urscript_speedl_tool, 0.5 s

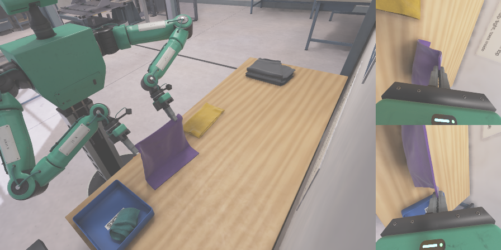R -289 632 567, 53 76 -36, 59 -64 -49, 3. L -132 631 758, 48 75 -45, 59 -66 -48, 4. Base. Camera 1646, -7 67 74, 99 10 0

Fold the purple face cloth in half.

speedl(in_tool([0.002, -0.061, -0.008, 0.12, 0.00, 0.01]), a=5) # right
rq_move(255) # right
speedl(in_tool([0.001, -0.061, -0.009, 0.14, 0.00, 0.00]), a=5) # left
rq_move(242) # left
set_base([0.000, 0.000, 0.000])
